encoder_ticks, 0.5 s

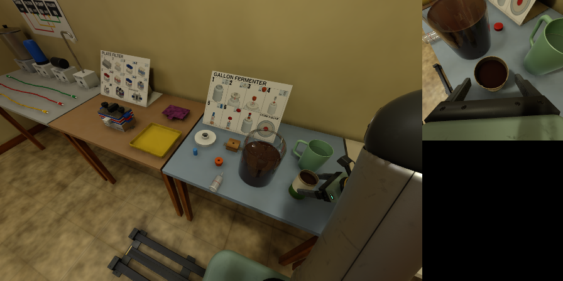R joints -20 20 -52 133 70 61 -140, 433 -39 96, 34 54 -77, 84 -54 0, 100. Torso joints 396. Base. Camera 6 181 649, 64 27 -72, 39 -92 0
1826,2280,1458,3563,2847,2747,461,100,396,0,0,2048

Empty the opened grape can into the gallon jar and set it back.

1816,2338,1490,3568,2932,2738,416,100,396,0,0,2048
